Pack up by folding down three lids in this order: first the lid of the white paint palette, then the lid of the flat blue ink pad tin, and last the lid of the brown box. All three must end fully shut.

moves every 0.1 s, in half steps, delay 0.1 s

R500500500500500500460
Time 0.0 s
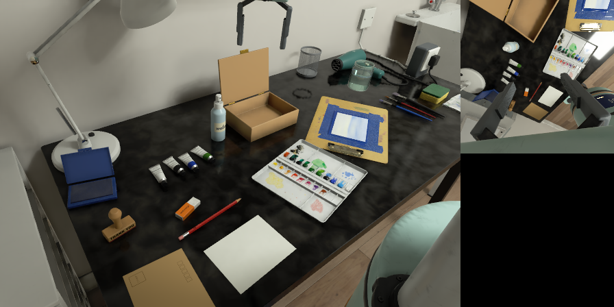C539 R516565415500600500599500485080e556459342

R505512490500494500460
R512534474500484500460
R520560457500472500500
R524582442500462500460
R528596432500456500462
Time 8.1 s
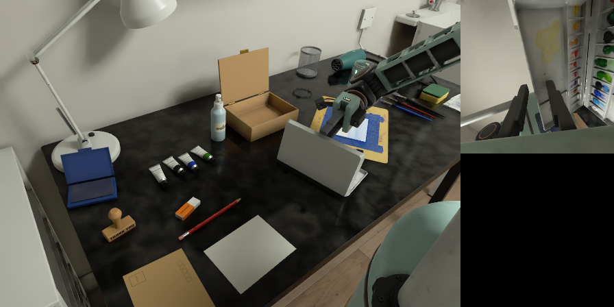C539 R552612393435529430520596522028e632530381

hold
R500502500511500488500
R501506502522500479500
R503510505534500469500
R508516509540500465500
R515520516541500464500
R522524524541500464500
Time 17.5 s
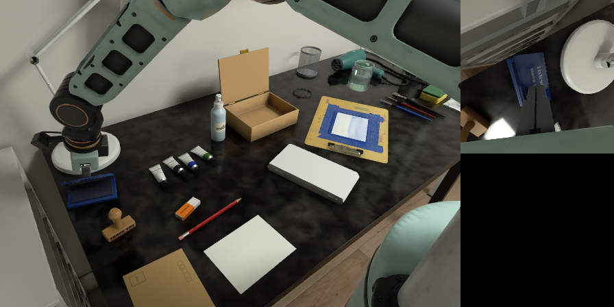C539 R421632376475595518467474591000e506513347

R508546479
R506538487
R503532493
R502526496
R502520499
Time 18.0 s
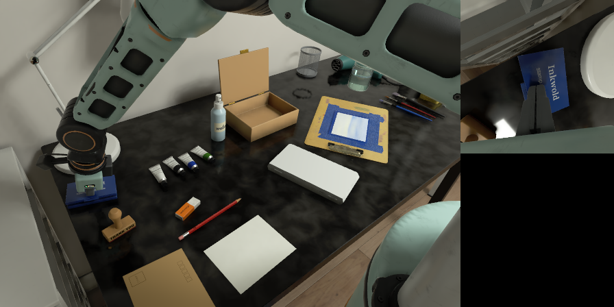C539 R422640372475595518468474591000e503517345

hold
hold
hold
R510480505
R524450511502498499528e525452513
R549418525503496498500
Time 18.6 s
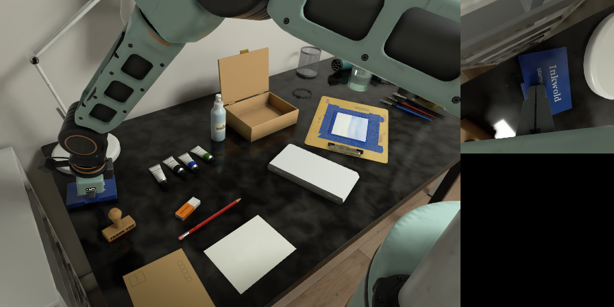C539 R422641372475595518468474591000e503517345

R574400541503494498500
R592402555505494497500
R602410568505492497500
R609418578505492497500
R609426585504492495500
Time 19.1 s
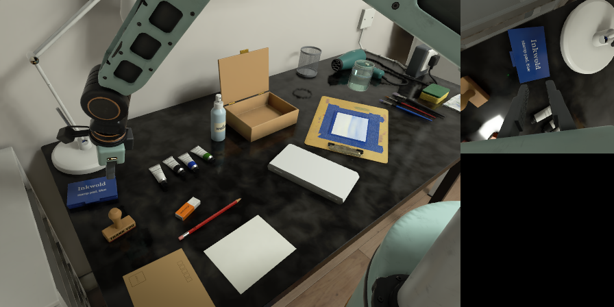C539 R436625379476595520464472589028e514500350

R609432592504492495500
R606438596504492495500
R605442601506492494500
R603444605507492496500
R600448612507492496500
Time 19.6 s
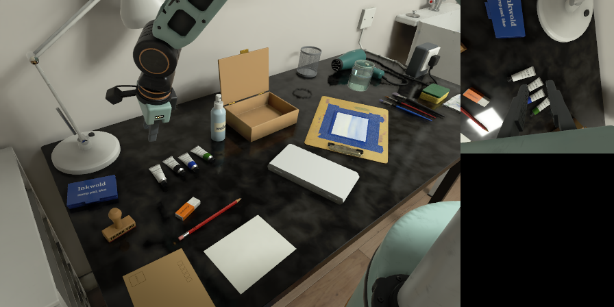C539 R456612397477595521459471586028e532488358

R596450614505492497500
R592452619505492497500
R587454622505492497500
R584456624505492497500
R582458628505492497500
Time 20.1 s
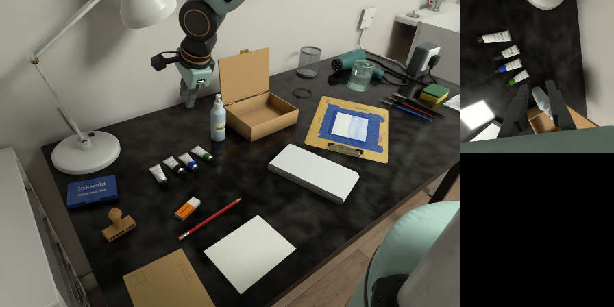C539 R475602419478595524453468582028e550485367

R579462632505494497500
R578464633505494497500
R573468636505494497500
R568470640507492496500
R564474642
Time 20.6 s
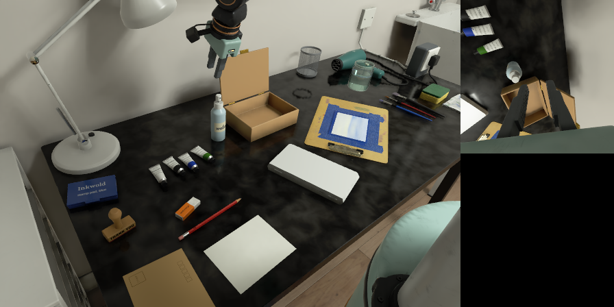C539 R490595444479594526449467579028e564490376

R558480639505494497500
R547492622
R535504599
R521510563
R512506533
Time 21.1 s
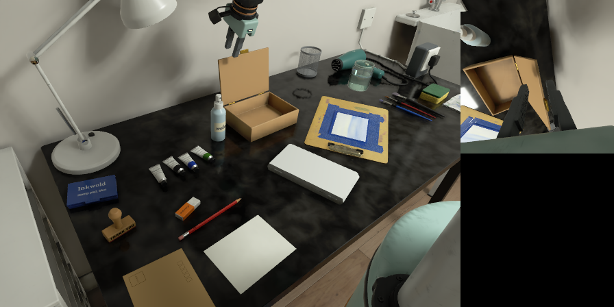C539 R501592469480594527445466576028e569504384

hold
hold
hold
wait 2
R503522498
R505544497
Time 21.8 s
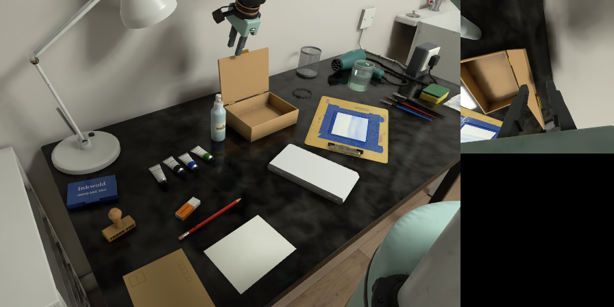C539 R502593474480594528445466576028e568507385

R507556496
R507548493
R518526479
R530506462
R545500440504500502500
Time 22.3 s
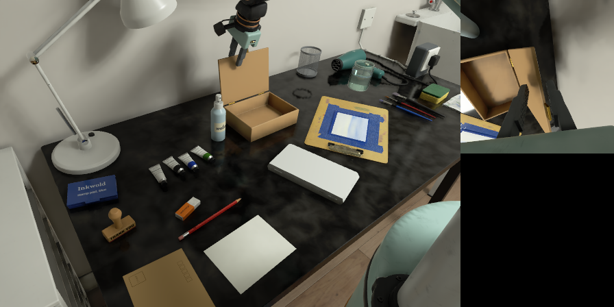C539 R503601473480594528445466576028e569510386

R555502427505500504500
R559514417509500506500
R559526417510500508500
R557542421513500509500
R553554426514500510500
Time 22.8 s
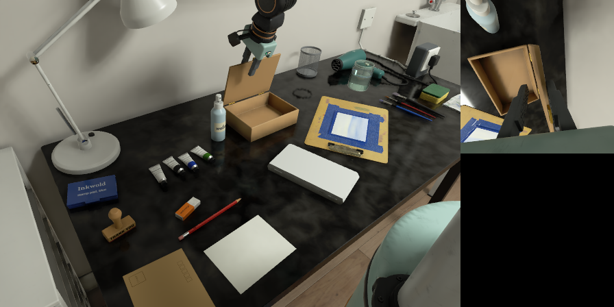C539 R513603460478592532446461575028e578495381

R548566434514500510500
R541574441512498511500
R534578450511498510500
R527578461511500510500
R521570470
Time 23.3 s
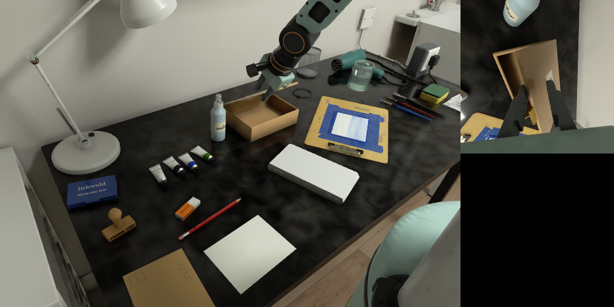C539 R522615447471587540449451570028e572488376

R517562478
R515548483503500501500
R515538483
R517528478495500496500
R519524474491500494500
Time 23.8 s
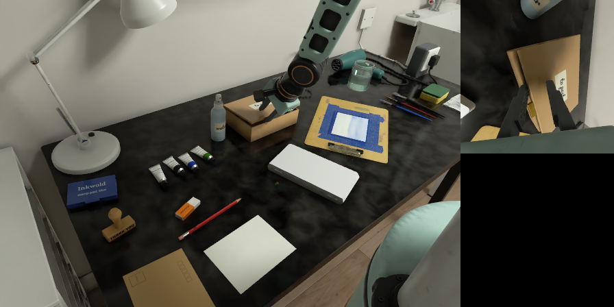C539 R525627442469585543450447569028e558492375

R518522477487500491500
R511520484489500490500
hold
hold
hold
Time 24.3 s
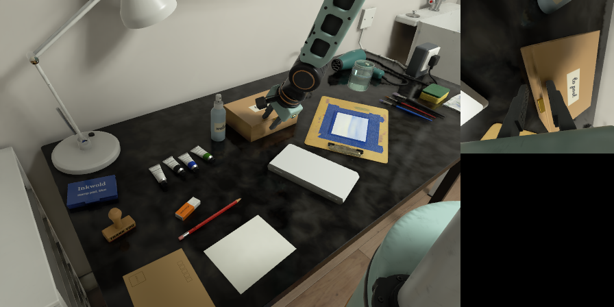C539 R528631439473589538448454572028e560493377

hold
R503478493
R504448488497500499540
R510414475498500501540
R516394459500500500540
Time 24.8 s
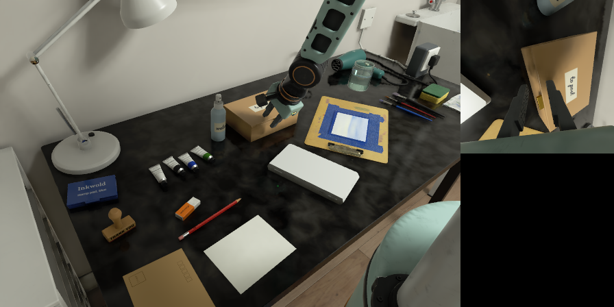C539 R528627438474589537448455572028e562491376

R522390441500500500540
R523396428500500500540
R525414427500500500523
R523434436
R516460454
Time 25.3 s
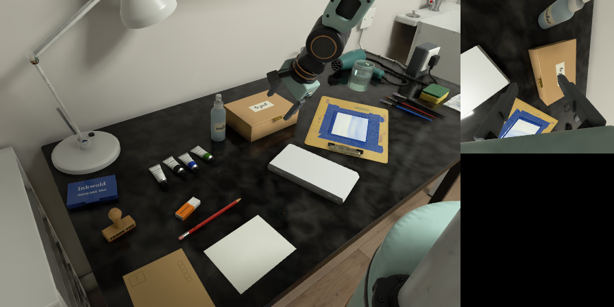C539 R532608426473589537448454572068e569473364

hold
hold
hold
hold
hold
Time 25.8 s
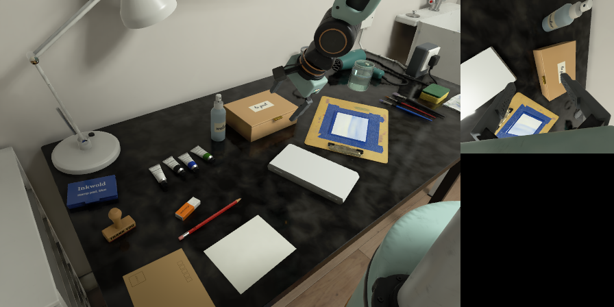C539 R534604422473589537448454572080e570468359

hold
hold
hold
hold
hold
